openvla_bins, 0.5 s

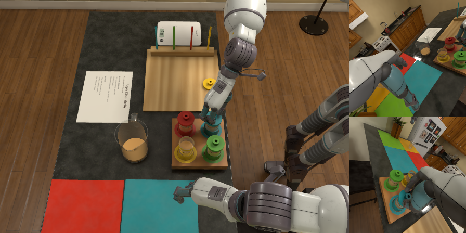R 151 -5 1169, 1 56 83, -71 59 -39, 25, tips 21 37 152, 31 81 154, 5 82 154. L 88 235 834, 0 53 85, 90 36 -23, 119, tips 21 14 152, 30 -130 154, 6 -130 154. Base. Camera 1125, 1 -54 -84

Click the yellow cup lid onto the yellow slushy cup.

128 122 119 128 128 128 63 128 126 129 127 129 128 129 129 129 128 128 128 128 128 128 255 128 128 128 128 128 128 128 128 128 128 128 128
